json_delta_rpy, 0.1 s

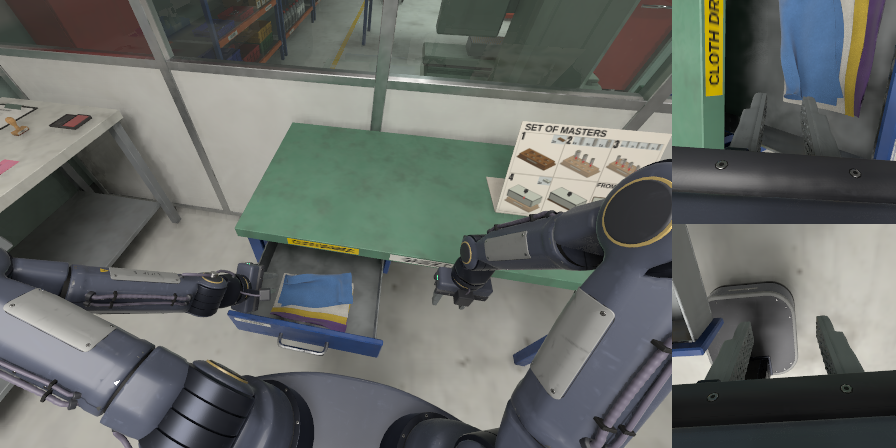R 397 -212 918, 0 0 -100, 0 -100 0, 54. L 382 251 893, 58 -29 -76, -79 1 -61, 29. Base. Head 10 50. Camera 49 13 1586, 63 11 -77, 17 -98 0

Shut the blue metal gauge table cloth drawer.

{"right": {"position": {"x": -0.2, "y": 0.5, "z": 0.2}}, "left": {"position": {"x": -12.5, "y": 5.8, "z": -4.4}, "rotation": {"roll": -0.6, "pitch": -1.7, "yaw": -1.0}, "grip": 0.32}}
